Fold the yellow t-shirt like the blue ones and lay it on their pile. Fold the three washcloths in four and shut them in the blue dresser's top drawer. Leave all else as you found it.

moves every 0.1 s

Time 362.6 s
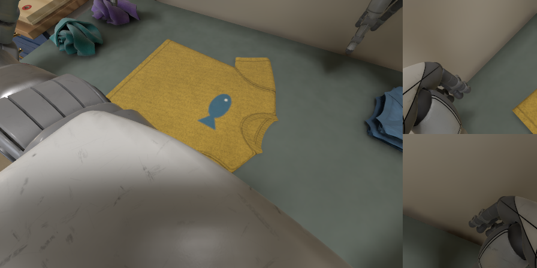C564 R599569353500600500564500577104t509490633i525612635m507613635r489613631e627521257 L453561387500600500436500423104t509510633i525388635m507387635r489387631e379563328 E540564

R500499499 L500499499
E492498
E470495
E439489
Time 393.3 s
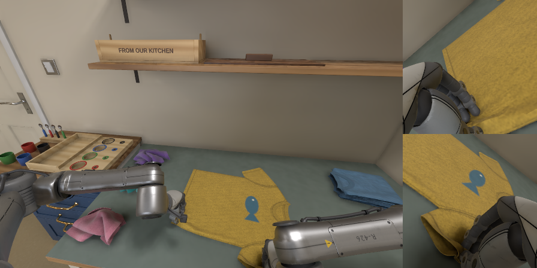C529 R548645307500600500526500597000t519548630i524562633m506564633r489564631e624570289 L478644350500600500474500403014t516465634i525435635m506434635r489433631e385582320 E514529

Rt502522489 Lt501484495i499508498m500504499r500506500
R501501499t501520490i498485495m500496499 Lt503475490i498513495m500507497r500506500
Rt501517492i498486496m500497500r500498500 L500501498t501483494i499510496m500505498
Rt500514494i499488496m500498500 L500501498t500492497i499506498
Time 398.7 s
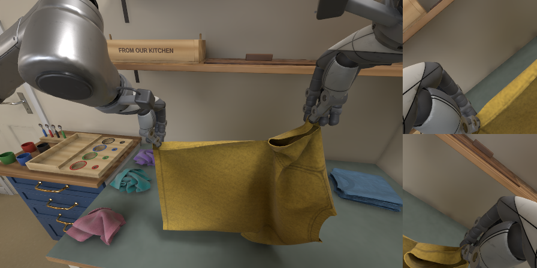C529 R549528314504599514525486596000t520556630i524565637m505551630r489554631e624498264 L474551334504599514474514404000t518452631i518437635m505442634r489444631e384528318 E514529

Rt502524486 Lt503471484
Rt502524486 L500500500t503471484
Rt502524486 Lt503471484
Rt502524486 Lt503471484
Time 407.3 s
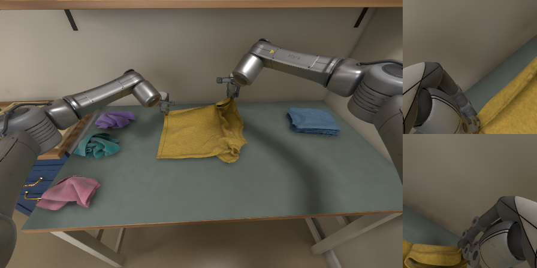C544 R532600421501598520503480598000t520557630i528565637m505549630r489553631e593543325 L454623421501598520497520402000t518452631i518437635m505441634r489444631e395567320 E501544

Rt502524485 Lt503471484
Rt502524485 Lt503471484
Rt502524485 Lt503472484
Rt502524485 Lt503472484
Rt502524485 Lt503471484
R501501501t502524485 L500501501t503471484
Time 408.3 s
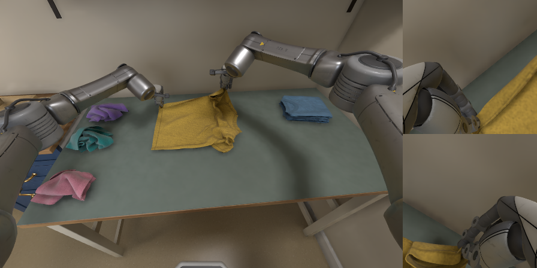C546 R528606427500598519501481598000t520557630i528565637m505549630r489553631e587546328 L449630425500598519499519402000t518452631i518437635m505441634r489444631e398570320 E500546

R503511497t502524485 L501506504t503471484
R503505489502500500500t502524485 L500499498t503472484
R503502480503500500500t502524485 L500496494t503472484
R503503474504500500500t502524485 L500496492t503471484
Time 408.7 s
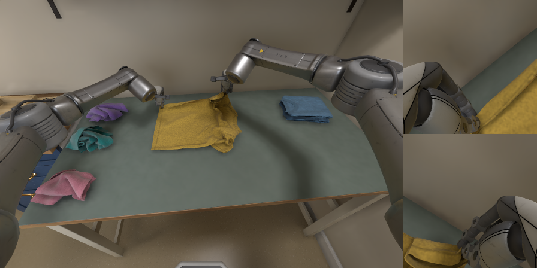C546 R529610424500598522501478598000t520557630i528565637m505549630r489553631e591547327 L449631426500598520499520402000t518452631i518437635m505441634r489444631e399571320 E500546

R503505473503500500500t502524485 L500497492t503471484
R502506475502500500500t502524485 L500499493t503472484
R502507477501500500500t502524485 L501500493t503472484
R502509478501500500500t502524485 L500500492t503471484
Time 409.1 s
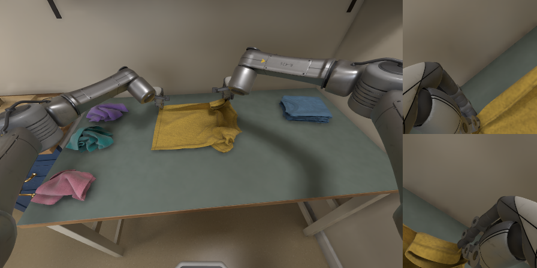C546 R530613414500597526501474597000t520557630i528565637m505549630r489553631e598547324 L449631424500598520499520402000t518452631i518437635m505441634r489444631e396570319 E500546

R501510479502500499500t502524485 L500500492t503471484
R501511479502500499500t502524485 L500501492t503472484
R501512479501500500500t502524485 L500502492t503472484
R500513480501500500500t502524485 L500502493499500500500t503471484
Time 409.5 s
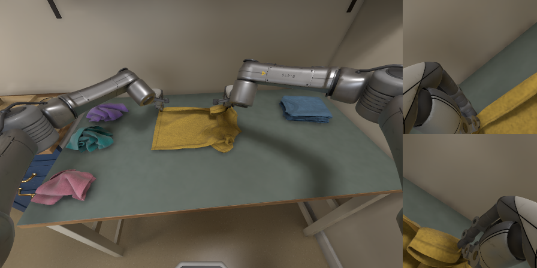C546 R530618405500596529501471596000t520557630i528565637m505549630r489553631e602549322 L449632421500598520499520402000t518452631i518437635m505441634r489444631e394571318 E500546

R500513481t502524485 L501501493498500501500t503471484
R501514481t502524485 L501501493498500501500t503471484
R501514482t502524485 L500502494498500500500t503472484
R500515483t502524485 L500503494498500500500t503472484
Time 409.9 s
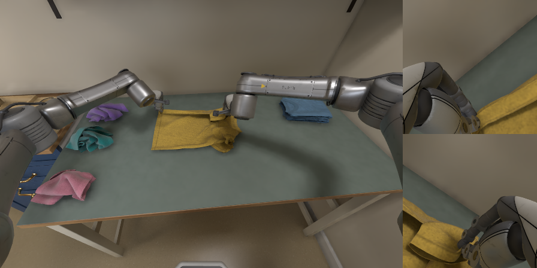C546 R530624398501596529501471596000t520557630i528565637m505549630r489553631e604553321 L449633418500598517499517402000t518452631i518437635m505441634r489444631e394571318 E500546

R499516483t502524485 L500502494498500500500t503471484
R500515485t502524485 L500502494498500500500t503471484
R500508490t502524485 Lt503471484
Rt502524485 Lt503472484
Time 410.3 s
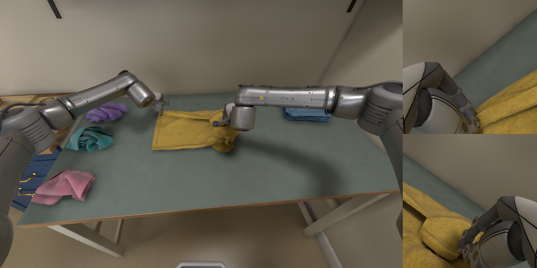C546 R530630392501596529501471596000t520557630i528565637m505549630r489553631e605556320 L449634416500599515499515401000t518452631i518437635m505441634r489444631e393571318 E500546

R500499499t502524485 Lt503472484
Rt502524485 Lt503471484
Rt502524485 Lt503471484
Rt502524485 Lt503471484
R500499500t502524485 Lt503472484
Rt502524485 L500499500t503472484
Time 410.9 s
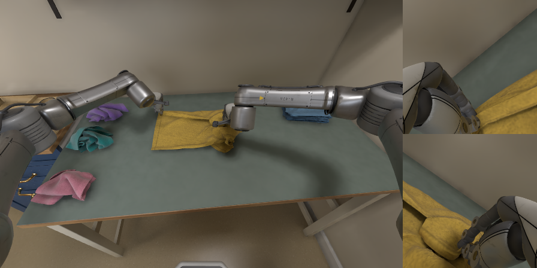C546 R530630392501596529501471596000t520557630i528565637m505549630r489553631e605556320 L449634416500599515499515401000t518452631i518437635m505441634r489444631e393571318 E500546

Rt502524485 Lt503471484
Rt502524485 Lt503471484
Rt502524485 Lt503471484
Rt502524485 Lt503472484
R501499498t502520488i493474489m500501500r500501500 L500499497t502476487i504521491m500507497r500499500
R501499497t500507497i495482494m500504502r500502500 L500499495t500489496i505514495m501503499r500497500
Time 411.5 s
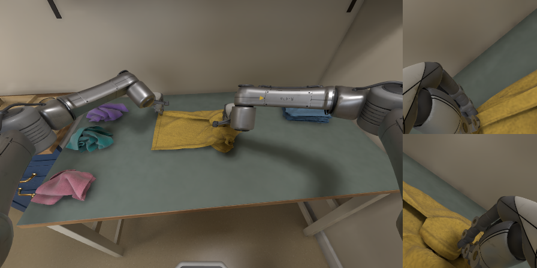C546 R530630392501596529501471596000t520557630i528565637m505549631r489554631e605556320 L449634416500599515499515401000t518451631i523438635m505441634r489443631e393571317 E500546

R501498495501501501500t497488503i496493497m501511504r500507500 L500500493t498508502i504502499m501495501r500492500
R500498495t497482504i497497498m501512504r500508500 L500500493t498513503i500495500m501493501r500491500
R500498495t497482505i497495498 L500500494t497514503i500496500m501494501r500494500
R500498495t497486503i499498499 L501500494i500496501
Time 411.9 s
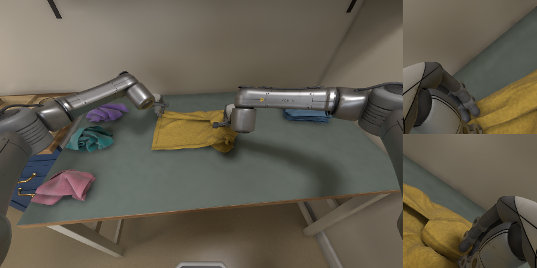C546 R530630390500595530502470595006t517539634i525561635m506561635r489562631e606557320 L449635414500599515499515401013t516464634i525435635m507435635r489435631e392571317 E500546

R500498496t499494501i499502499m500504501r500504500 L501500494i500497500m500497500r500497500
R500498496i499504500 L501500494i500497500
R500498496m500503500 L500500494t500502500i500497500m500497500r500497500
R500497495i500504500m500503500r500502500 L500500494t499505499i500495500m500495500r500494500
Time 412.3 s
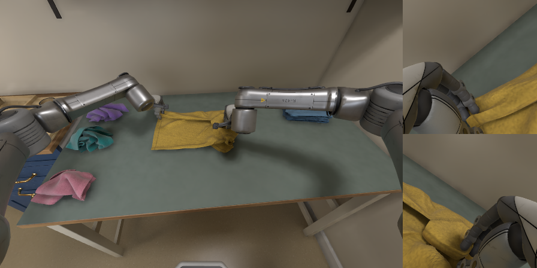C546 R530629389500595530502470595013t516535635i524565635m506565635r489565631e606556320 L449635412500599515499515401018t516466635i525432635m506432635r489432631e390571316 E500546

R500495495t500498500i500504500m500505500r500503500 L500497494t499508499i500492500m500492500r500492500
R500492495i500505499m500505500 L500492494t498510500i500490500m500490500r500490500
R500486495498500500500t500497500i500504500m500504500r500503500 L500486493499500500500t499509500i500491500m500492500r500492500e497499498
R500480495496500500500t499495500i500506500m500506500r500505500 L501480491497500500500m500495500e497494499
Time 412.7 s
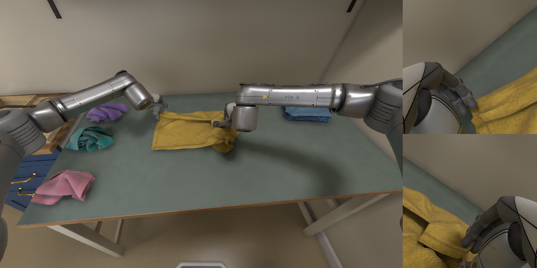C546 R530625387500596528502472596022t516533635i524571635m506571635r489569631e607554319 L449631409500599514499514401041t514478634i525420635m507421635r489420631e388570315 E500546

R500476492494500500500t499492500i500509500m500510500r500508500e503486499 L501475486497500500500
R500473489493500500500t499491499i500512499m500512499r500510500 L501471481497500500500
R501476484492500500500i500510499m501510499 L500474473497500500500
R500480480492500500500i501506500 L500481465496500500500
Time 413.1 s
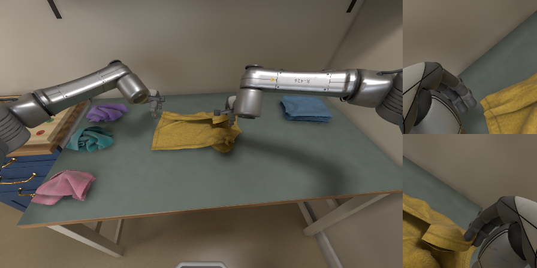C546 R530615382500598518502482598044t514524634i524584634m507584634r489579631e609547318 L449621400500600510499510401044t514479634i525419635m507419635r489419631e384565313 E500546

R499488476492500500500 L502491458495500500500t500498500r500501500
R499494474492500500500i500499501m500500501 L505499455494500500500t500493500i500503500m500502500r500502500
R498501474492499500500i500497501m500498501 L506505455494500500500t500499500i500501500m500501500
R496507475492500500500i500496501m500497501 L506509456494500500500t500497500i500502500m500501500
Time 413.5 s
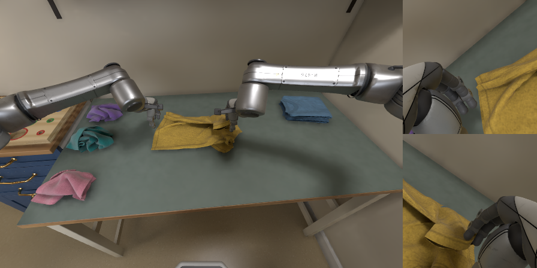C546 R529614371500600507501493600044t514523634i525583635m507583635r489580631e611544317 L451621382500600503499503400039t514476634i525421635m507421635r489421631e377562308 E500546

R495511478493500500500i500496500m500496500 L506512460t500502500m500501500
R495512480494500500500i500496500m500496500 L505512466
R497508486 L503509476
R499503494i499497500
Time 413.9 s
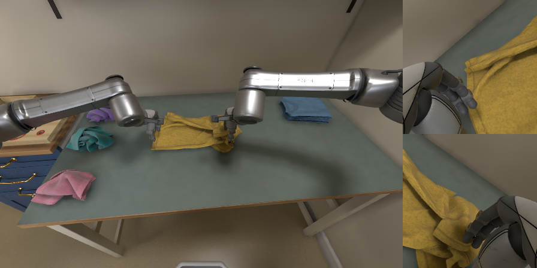C546 R527618364500600501502499600040t514523634i525579635m507579635r489580631e610546318 L452626370500600501499501400039t514477634i525422635m507422635r489421631e374563305 E500546

L501500497499500500500
hold
R500499499
Rm499500500
hold
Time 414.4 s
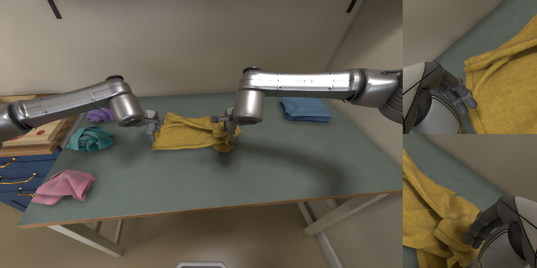C546 R527618364500600500502500600039t514523634i524578635m506579635r489580631e610546318 L452626370500600500499500400039t514477634i525422635m507422635r489421631e374564305 E500546

hold
Ri501500500
Ri501501500
R499501495499500500500i500501500m501500500
R495506485497500500500
R491512478495500500500
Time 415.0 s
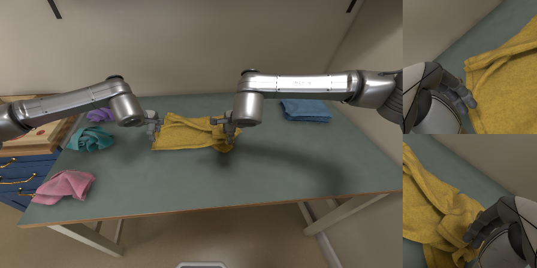C546 R526620360500600498502502600040t514523634i525579635m507579635r489580631e609546319 L452626370500600500499500400039t514477634i525422635m507422635r489421631e374564305 E500546

R491515479495499500500
R494517484495499500500
R497519490495500500500
R498520495
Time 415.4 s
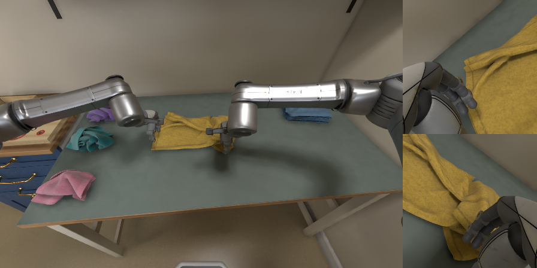C546 R523628354500600490501510600040t514523634i525579635m507579635r489580631e607551320 L452626370500600500499500400039t514477634i525422635m507422635r489421631e374564305 E500546

R500523498499500500500
R501521499
R500511499
R500502499500500500500
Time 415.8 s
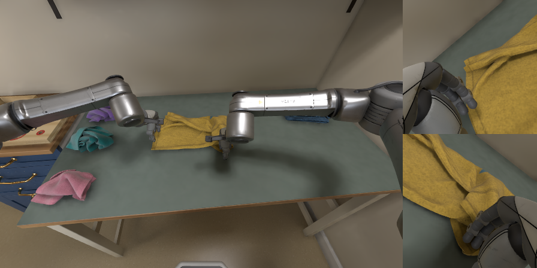C546 R523635354500599490501510599040t514523634i525579635m507579635r489580631e606556320 L452626370500600500499500400039t514477634i525422635m507422635r489421631e374564305 E500546

hold
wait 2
R500500499
R500501499
R501501499
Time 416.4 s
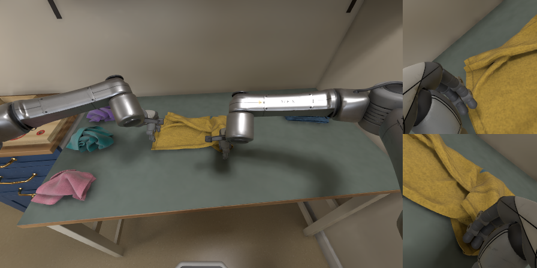C546 R523636354500599490501510599040t514523634i525579635m507579635r489580631e606556320 L452626370500600500499500400039t514477634i525422635m507422635r489421631e374564305 E500546

R501501499
hold
R501501497
R503500492
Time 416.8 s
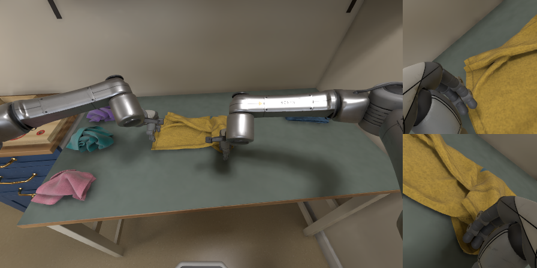C546 R523636353500599490501510599040t514523634i525579635m507579635r489580631e606557320 L452626370500600500499500400039t514477634i525422635m507422635r489421631e374564305 E500546

R506499488
R507499487
R507500487
R507500487
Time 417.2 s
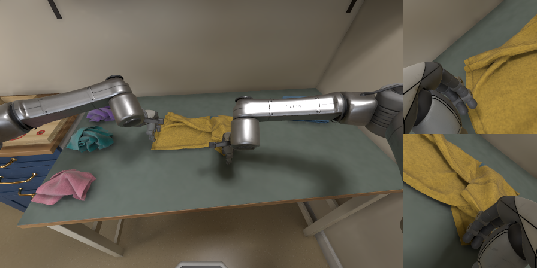C546 R526636348500599490501510599040t514523634i525579635m507579635r489580631e608556319 L452626370500600500499500400039t514477634i525422635m507422635r489421631e374564305 E500546

R507500487
R506501486
R506501486
R507501487
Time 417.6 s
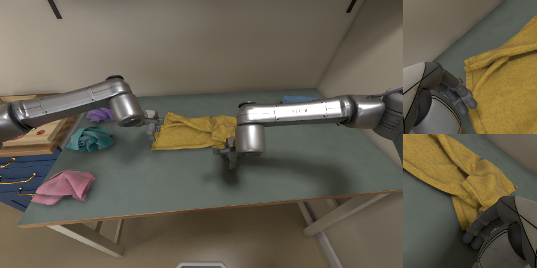C546 R529637343500599490501510599040t514523634i525579635m507579635r489580631e611556317 L452626370500600500499500400039t514477634i525422635m507422635r489421631e374564305 E500546

R507501487
R506501487
R506500487
R506500487
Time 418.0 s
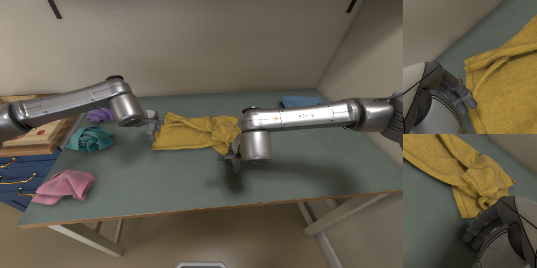C546 R531637338500600490501510600040t514523634i525579635m507579635r489580631e614557315 L452626370500600500499500400039t514477634i525422635m507422635r489421631e374564305 E500546

R507500487
R507500486i500499500
R505500489
R503499494
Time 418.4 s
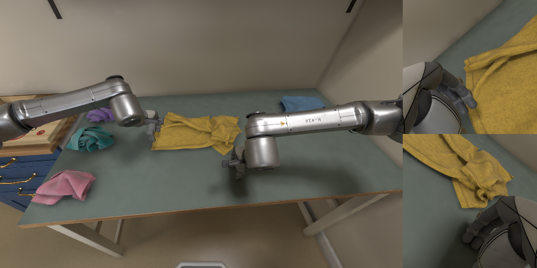C546 R533637333500600490501510600040t514523634i525579635m507579635r489580631e616557314 L452626370500600500499500400039t514477634i525422635m507422635r489421631e374564305 E500546

hold
hold
R495490507503500500500i500499500m500499500r500499500 L500502498499500500500r500501500
R491481516505500500500m499500500r500497500 L500505498498500500500r500502500
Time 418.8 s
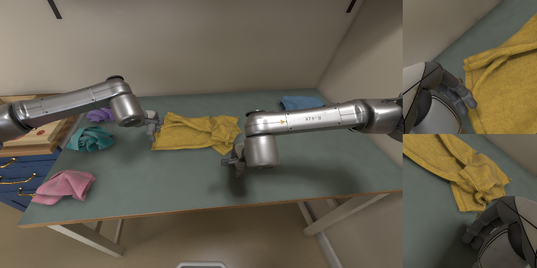C546 R532634336500600493501507600039t514523634i525578635m507578635r489579631e616556314 L452626369500600499499499400039t514477634i525422635m507422635r489422631e374564305 E500546

R488483522505500500500t500509499i500495499m500497499 L500506497498500500500t501491499i500505500m500502500
R488490525504500500500t500500501i500499500m500499500r500499500 L500506497t500499500i500501500m500501500
R487495528t500502500i500498500m500497500r500498500 L500505497499501500500t500498500i500502500m500503500r500502500
R487497530t500507499i500495500r500497500 L501504496t500493499i500504499m500503499r500503500
